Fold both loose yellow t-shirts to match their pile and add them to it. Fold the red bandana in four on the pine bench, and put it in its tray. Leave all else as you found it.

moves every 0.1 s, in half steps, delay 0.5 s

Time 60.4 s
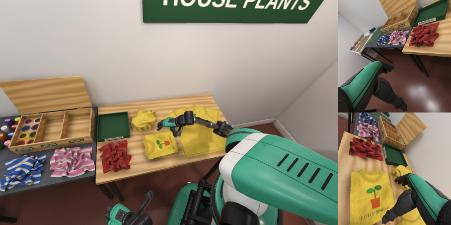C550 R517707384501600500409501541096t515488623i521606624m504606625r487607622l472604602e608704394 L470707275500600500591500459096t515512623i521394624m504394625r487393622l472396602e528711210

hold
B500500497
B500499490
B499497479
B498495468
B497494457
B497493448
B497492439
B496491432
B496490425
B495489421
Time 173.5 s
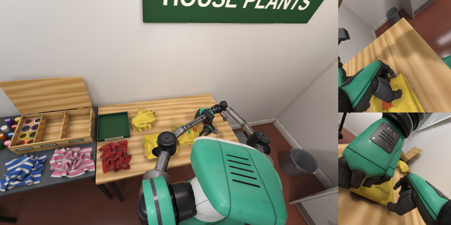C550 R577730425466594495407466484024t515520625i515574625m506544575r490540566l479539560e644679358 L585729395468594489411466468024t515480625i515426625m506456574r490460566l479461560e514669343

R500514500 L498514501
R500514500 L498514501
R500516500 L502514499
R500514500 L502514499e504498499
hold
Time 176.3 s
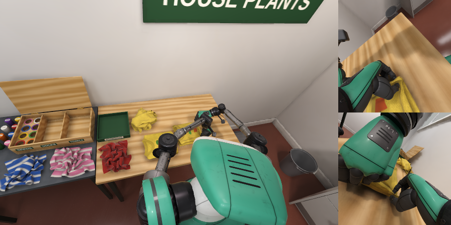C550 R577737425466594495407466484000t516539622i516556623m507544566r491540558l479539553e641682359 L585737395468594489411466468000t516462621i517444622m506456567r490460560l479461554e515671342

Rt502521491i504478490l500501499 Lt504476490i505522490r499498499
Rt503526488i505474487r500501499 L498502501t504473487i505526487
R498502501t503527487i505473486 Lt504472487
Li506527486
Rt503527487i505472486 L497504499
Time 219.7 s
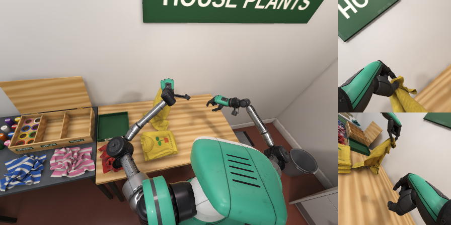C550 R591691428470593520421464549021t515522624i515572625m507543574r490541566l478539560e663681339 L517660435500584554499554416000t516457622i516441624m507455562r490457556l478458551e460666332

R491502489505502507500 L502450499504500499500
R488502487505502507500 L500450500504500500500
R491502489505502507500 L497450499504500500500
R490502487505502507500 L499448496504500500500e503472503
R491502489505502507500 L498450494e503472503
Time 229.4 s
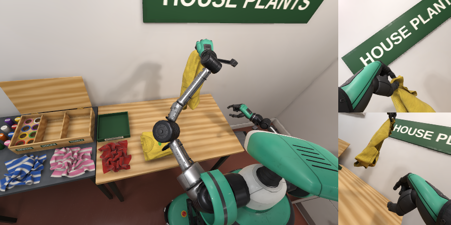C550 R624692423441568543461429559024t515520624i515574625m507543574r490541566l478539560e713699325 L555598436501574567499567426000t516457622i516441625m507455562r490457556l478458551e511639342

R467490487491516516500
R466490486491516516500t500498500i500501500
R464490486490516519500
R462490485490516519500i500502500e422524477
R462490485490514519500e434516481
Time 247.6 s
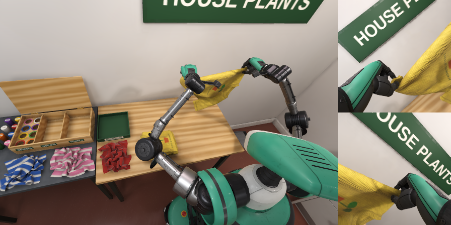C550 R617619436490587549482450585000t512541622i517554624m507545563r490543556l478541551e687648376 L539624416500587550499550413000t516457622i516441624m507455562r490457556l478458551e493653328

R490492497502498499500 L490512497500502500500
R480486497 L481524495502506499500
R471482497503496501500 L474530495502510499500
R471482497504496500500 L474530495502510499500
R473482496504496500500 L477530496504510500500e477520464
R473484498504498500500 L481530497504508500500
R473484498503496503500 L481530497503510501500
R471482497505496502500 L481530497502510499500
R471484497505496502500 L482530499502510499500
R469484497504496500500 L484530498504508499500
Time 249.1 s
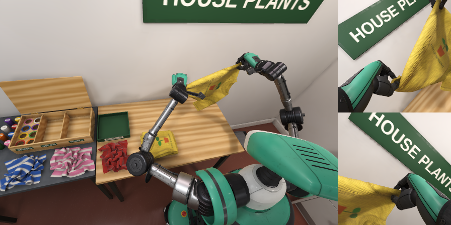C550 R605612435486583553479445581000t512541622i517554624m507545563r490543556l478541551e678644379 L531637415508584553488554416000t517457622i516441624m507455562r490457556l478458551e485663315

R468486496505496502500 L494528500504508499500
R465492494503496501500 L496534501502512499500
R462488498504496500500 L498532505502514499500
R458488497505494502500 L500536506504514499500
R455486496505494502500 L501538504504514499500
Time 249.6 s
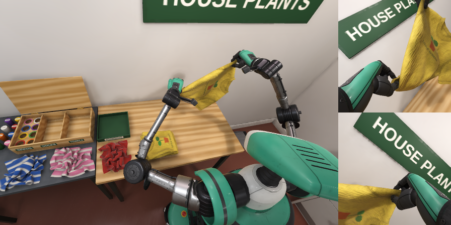C550 R597609435484582555476443579000t512541622i517554624m507545563r490543556l478541551e672641380 L528645415512583555481556419000t517457622i516441624m507455562r490457556l478458551e483667309

R452486493503494503500 L501538504504514499500
R452486493503496503500t507528486 L500538504504514499500
R452490493505496502500 L500538506502514499500
R453490495504494500500 L502536506502514499500
R455488496504494500500 L504534505504514499500
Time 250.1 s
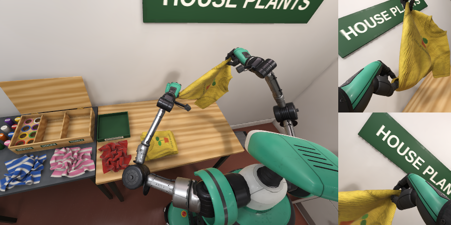C550 R587606434481580557474440576000t512541622i517554624m507545563r490543556l478541551e666639380 L528653416519581555474559423000t517457622i516441624m507455562r490457556l478458551e482670304

R459488495505494502500 L504532505504514499500
R463492493 L501528504504514499500
R470494495503496503500 L501524504502514499500
R477494496505494502500 L501520502502514499500
R484496498505494502500 L501512502502514499500t501476488i505527487
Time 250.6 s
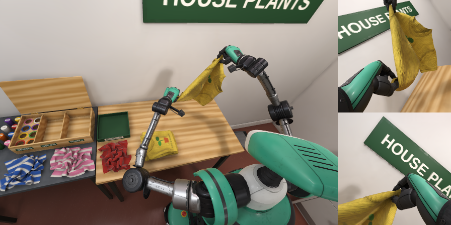C550 R575603433477578559472437572000t512541622i517554624m507545563r490543556l478541551e658637381 L528662417527579555466561428000t517457622i516441624m507455562r490457556l478458551e482674302

R490498497 L501508502502510499500t501479490i505524489
R494498496 L502506499502506499500t500481492i504522491
R494496496 L499504498500504500500t499488495i503517494m499500502r500501502l501501501
Re499490498 L499502498500504500500t498501500i501506499m499501504r500502506l501502505
R497498497 L500500500500504500500t497513501i499497500m499501509r500502505l500501505
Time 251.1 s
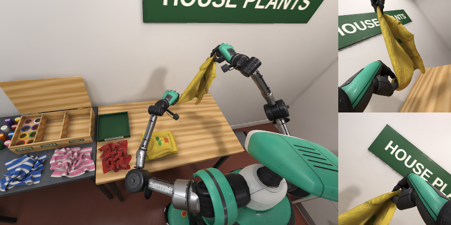C550 R566601433473575560470434569000t512541622i517554624m507545563r490543556l478541551e652636380 L529669418535577553458563435000t518457622i516441624m507455562r490457556l478458551e484679302

R497498499 L500502500500504500500t497512502i500498501m500501506r500501507l500501504
Lt497518501i499491500m500500504
R497498499 L497500499500504500500t497512501i499496500m500500502r500501504l500500502
R497500497 L497500497t498512500i499493500m500500502r500500502
R497500497 L497500497500504500500t500502500i500498500m500500502l501500502
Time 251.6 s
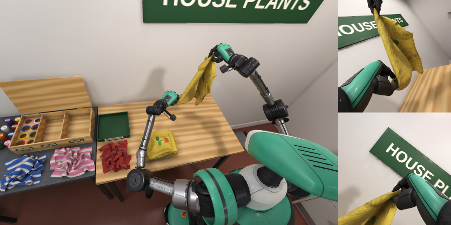C550 R563601432472574561469433567000t512541622i517554624m507545563r490543556l478541551e651635380 L529670418538577552455564438000t518457623i516440625m506456564r490458558l478459553e485681303

L499500498500504500500t501504500i500493500m500500502l501500501
R497498499 L499500498t501500500i500497500m500500502
L497500499500504500500t501506500i500492500m500500502l500501501
L497502497t500502500i500498500
L497500497500504500500t500506500i500494500
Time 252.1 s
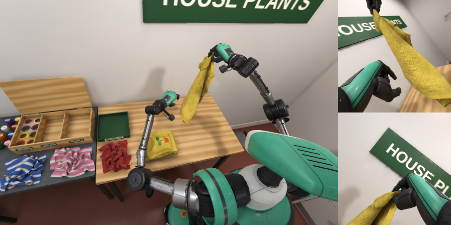C550 R563601432472574561469433567000t512541622i517554624m507545563r490543556l478541551e651635380 L529671418540576550453564440015t514476624i515434625m506457571r490460566l478460558e486681304

L496502495500504500500t500502500i500498500
L493502492502504499500t500504500i500496500
L491504489502504499500i500498500
L488506486502504499500t500503500i500497500
L485506484500504500500
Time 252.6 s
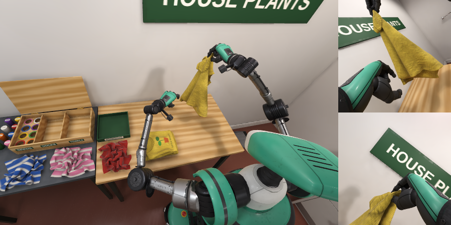C550 R562601432472574561469433568000t512541622i517554624m507545563r490543556l478541551e650635380 L528671418542577549451564441025t515481624i515426625m506457574r490460566l478461559e486682305

L484506483500506500500t500502500i500498500
L484504481t500502500i500498500
L480506478502504499500t500502500
L478506477502504499500t500502500i500498500
L477506475499506498500t500502500
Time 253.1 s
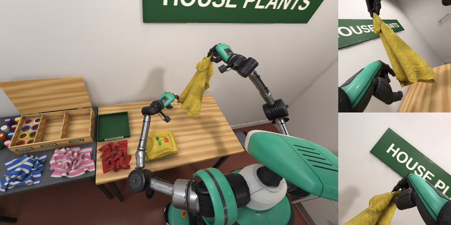C550 R562601432472574561469433567000t512541622i517554624m507545563r490543556l478541551e650635380 L526672415544576549449565444031t515485624i515422625m506457574r490460566l478461560e486683303

L476506473499506498500t500502500i500498500
L475508471
L475508471502504499500t500502500i500498500e489496472
L475506471502504499500e490494474
L475508471500504500500
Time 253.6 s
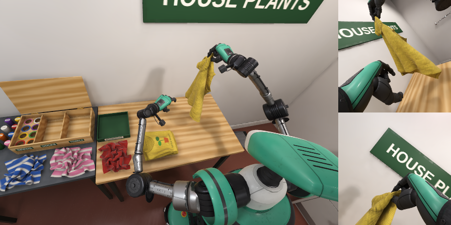C550 R562601432472574561469433568000t512541622i517554624m507545563r490543556l478541551e650635380 L522674410546575548448566446035t515487624i515419625m506457574r490460566l478461560e485684299

L484504481500504500500
hold
hold
hold
hold
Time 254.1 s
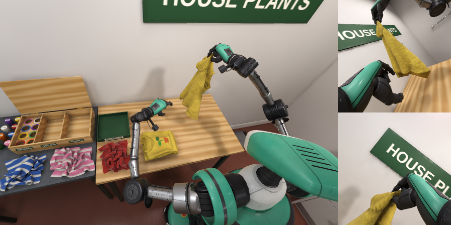C550 R562601432472574561469433568000t512541622i517554624m507545563r490543556l478541551e650635380 L515676403549574546446567449038t515490624i515416625m506457574r490460566l478461560e483684293

hold
hold
hold
L500498500
hold
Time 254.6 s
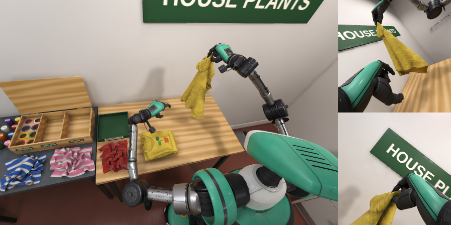C550 R562601432472574561469433568000t512541622i517554624m507545563r490543556l478541551e650635380 L513676401549574546446567450039t515490624i515416625m506457574r490460566l478461560e483683291

hold
hold
hold
hold
hold
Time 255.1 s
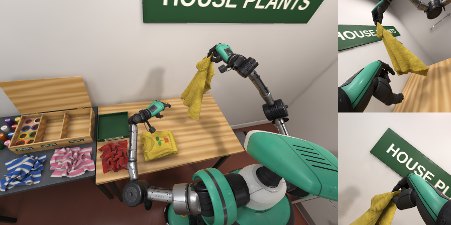C550 R562601432472574561469433568000t512541622i517554624m507545563r490543556l478541551e650635380 L513676401549574545445567450039t515490624i515416625m506457574r490460566l478461560e483683291

hold
hold
hold
hold
hold
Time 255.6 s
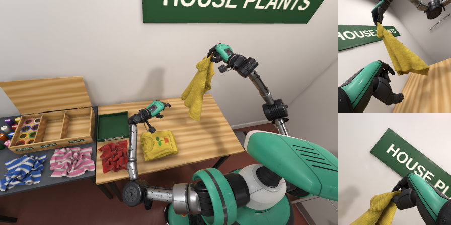C550 R562601432472574561469433568000t512541622i517554624m507545563r490543556l478541551e650635380 L513676401549574545445567450039t515490624i515416625m506457574r490460566l478461560e483683291

hold
hold
hold
hold
hold
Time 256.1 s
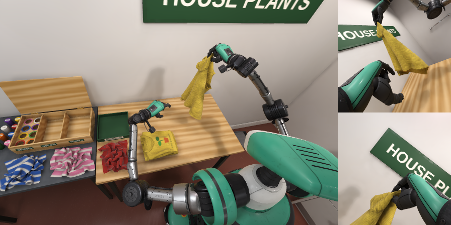C550 R562601432472574561469433568000t512541622i517554624m507545563r490543556l478541551e650635380 L513676401549574545445567450039t515490624i515416625m506457574r490460566l478461560e483683291

hold
hold
hold
hold
hold
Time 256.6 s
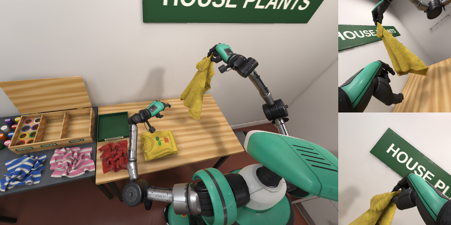C550 R562601432472574561469433568000t512541622i517554624m507545563r490543556l478541551e650635380 L513676401549574545445567450039t515490624i515416625m506457574r490460566l478461560e483683291

hold
hold
hold
hold
hold
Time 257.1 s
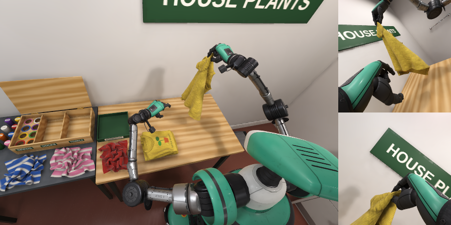C550 R562601432472574561469433568000t512541622i517554624m507545563r490543556l478541551e650635380 L513676401549574545445567450039t515490624i515416625m506457574r490460566l478461560e483683291

hold
hold
hold
hold
hold
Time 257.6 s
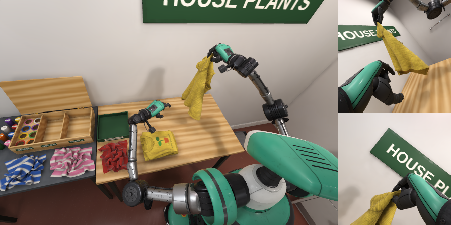C550 R562601432472574561469433568000t512541622i517554624m507545563r490543556l478541551e650635380 L513676401549574545445567450039t515490624i515416625m506457574r490460566l478461560e483683291

hold
hold
hold
L501504508487500490500
L502508516475500480500t500499500i500501500
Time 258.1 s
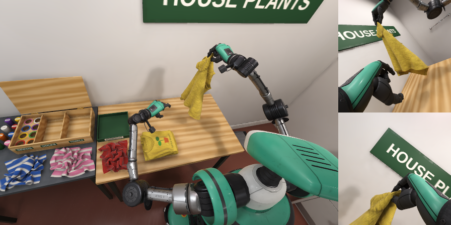C550 R562601432472574561469433568000t512541622i517554624m507545563r490543556l478541551e650635380 L513676401549574545445567450039t515490624i515416625m506457574r490460566l478461560e483683291

L503510523467498472500
L502510521467498472500
L502510521467498472500i500501500
L504508520468500474500
L504508522468500474500t500495500i500505500m500500499r500500499
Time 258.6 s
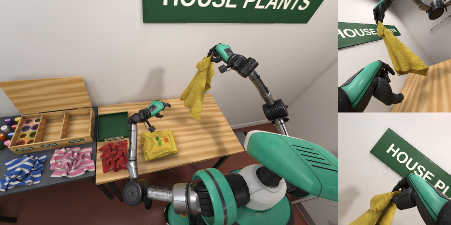C550 R562601432472574561469433567000t512541622i517554624m507545563r490543556l478541551e650635380 L513677402553574541448567446039t515490624i515416625m506457574r490460566l478461560e483683292

L506510521468498474500t500498500i500502500m500499500r501500500
L506510521468498474500t500495500i500505500m500500499r500500499
L506510519468498474500t501500500i500499500m500500501r500500501
L506508521468500474500
L506510521468500474500t500501500i500499500
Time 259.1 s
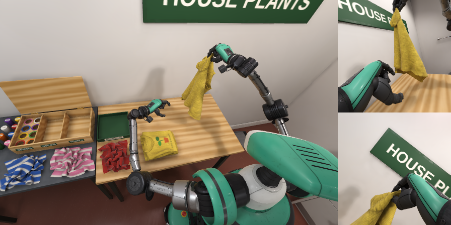C550 R562601432472574561469433567000t512541622i517554624m507545563r490543556l478541551e650635380 L515679407569569520463558428037t515489624i515417625m506457574r490460566l478461560e485684301

L508510520470498473500e511494528
L508510520468498474500t500499500
L507508519467498472500
L510508520468500474500t500499500i500501500
L510510520473500476500
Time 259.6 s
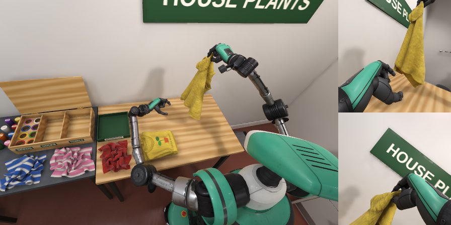C550 R562601432472574561469433567000t512541622i517554624m507545563r490543556l478541551e650635380 L517681411584555503475542413033t515486624i515420625m506457574r490460566l478461560e489684310

L510508520477500481500
L511508517478498483500
L512506519478498483500i500501500
L514506518480498482500
L515508520480500482500
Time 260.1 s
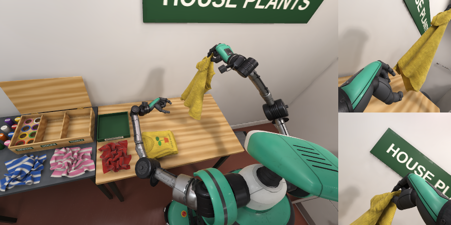C550 R562601432472574561469433568000t512541622i517554624m507545563r490543556l478541551e650635380 L519683416594533490483520404032t515486624i515421625m506457575r490460567l478461560e493683318

L514508518478500483500
L516506519477500481500
L516506517478498483500t500499500
L516506519480500482500
L516506519480500482500
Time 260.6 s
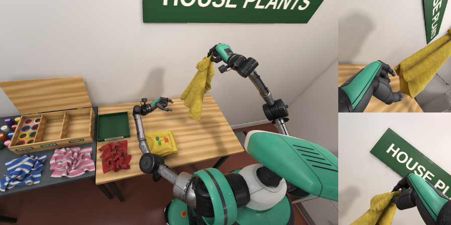C550 R562601432472574561469433567000t512541622i517554624m507545563r490543556l478541551e650635380 L522684421598515486486504401031t515486624i515422625m506457575r490460567l478461560e497683323

L518506519478500483500
L518506519478498483500t500495500i500505500m500500499r500500499l501500499
L518504519478498483500t500499500i500501500l501500500
L518506519479500480500
L517504517480500482500
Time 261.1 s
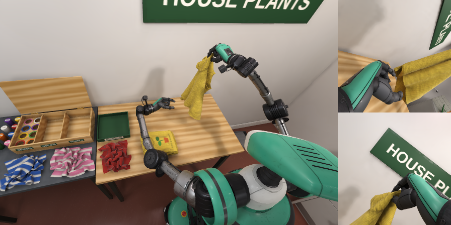C550 R562601432472574561469433567000t512541622i517554624m507545563r490543556l478541551e650635380 L526685426599497485485487402031t515485624i515422625m506457575r490460567l478461560e502683329

L513502512487500490500m500500501
hold
hold
hold
hold
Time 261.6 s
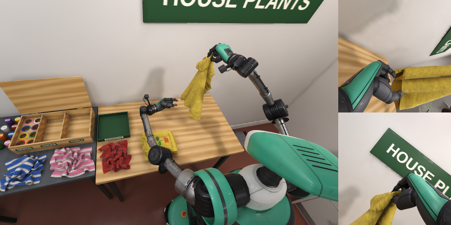C550 R562601432472574561469433567000t512541622i517554624m507545563r490543556l478541551e650635380 L531686431597479487482471406028t515483624i515423625m506457574r490460566l479461559e506683333

hold
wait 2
L499500498499500498500
L501504497491502495500
L502508495483504490500
L504510494478506489500
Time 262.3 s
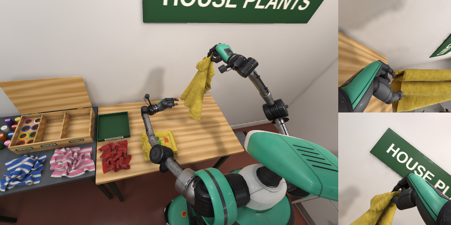C550 R562601432472574561469433568000t512541622i517554624m507545563r490543556l478541551e650635380 L532686432596476488481468407029t515484624i515423625m506457575r490460566l479461559e508683335

L502512495478506489500
L503508497480506489500
L505508496480506487500
L504506494478506487500
L504506494478506487500
L504504494480506489500
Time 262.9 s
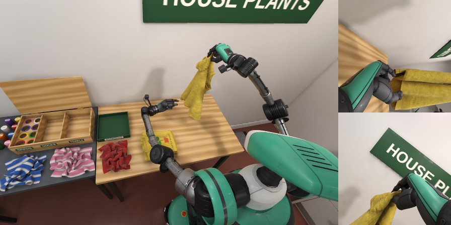C550 R562601432472574561469433568000t512541622i517554624m507545563r490543556l478541551e650635380 L532687431595470489477461411029t515484624i515423625m506457575r490460566l479461559e509683335

L507504495480506489500
L505504496478506489500
L505504496478506487500
L504502494480506487500e497500499
L506502493480506489500
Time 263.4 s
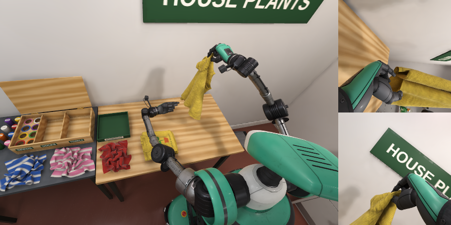C550 R562601432472574561469433568000t512541622i517554624m507545563r490543556l478541551e650635380 L533689430590458491468448421029t515484624i515423625m506457575r490460566l479461559e510683336

L505502496480506489500
L507502495478506487500
L509502496478506487500
L507502495478506489500
L507500495480506489500
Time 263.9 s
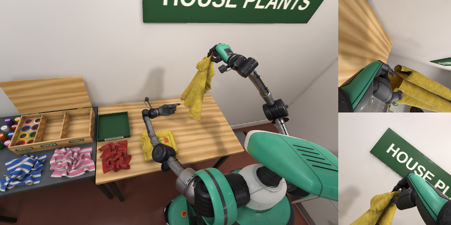C550 R562601432472574561469433568000t512541622i517554624m507545563r490543556l478541551e650635380 L534690429585447495458438434029t515484624i515423625m506457575r490460566l479461559e511684336

L507500495480506489500
L507498497
L510496498
L510494498500500500500
L514492498
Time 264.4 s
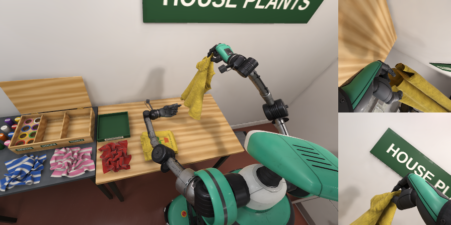C550 R562601432472574561469433568000t512541622i517554624m507545563r490543556l478541551e650635380 L535690428579439501448431449029t515484624i515423625m506457575r490460566l479461559e511685335

L515488500
L517486500
L518484501
L520484503
L523482504
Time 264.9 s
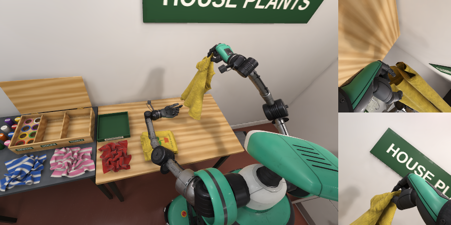C550 R562601432472574561469433568000t512541622i517554624m507545563r490543556l478541551e650635380 L537690428576435505443430457029t515484624i515423625m506457575r490460566l479461559e510687334

L522482502
L522480502
L522482502
L514488503
hold
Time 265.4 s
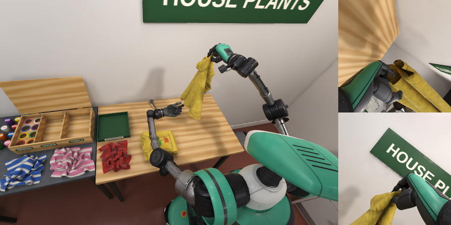C550 R562601432472574561469433568000t512541622i517554624m507545563r490543556l478541551e650635380 L541686428576435505443430457029t515484624i515423625m506457575r490460566l479461559e509689332

L500498500
hold
hold
hold
Lt500498500i500502500
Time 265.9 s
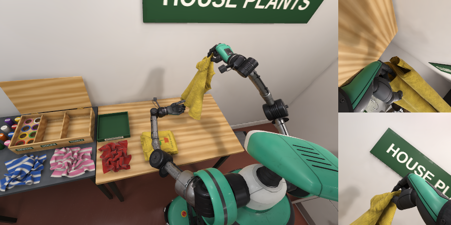C550 R562601432472574561469433568000t512541622i517554624m507545563r490543556l478541551e650635380 L547682429576435505443430457029t515484624i515423625m506457575r490460566l479461559e508689331

Lt500494499i500506499m500500499
Lt500498500i500502500
Lt500493499i500507499
Lt500500501i500501501
L501498502t500498500i500503500
Lt500491499i501509499m500500498r500500498l500499498
Lt500499500i500502500m500500501r500500501l500499500
Lt501491498i501509498m500500499r500500499l500500499
Lt500502501i499498501m500500502r500500501l500500501
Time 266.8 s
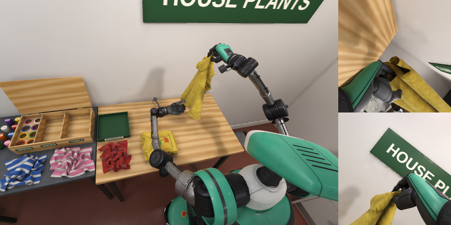C550 R562601432472574561469433568000t512541622i517554624m507545563r490543556l478541551e650635380 L547682429576435505443430457023t515480624i515426625m506457574r490460566l479461559e508689331

Lt500497500i500504500m500499500
L501498502t500491498i501510498m500500498r500500498l500500499
Lt500499500i500501500m500500501r500500501l500500501
Lt501492499i501507498m499500500r500500499l501500500
Lt500505502i499494502m500500502r500500501l500500501
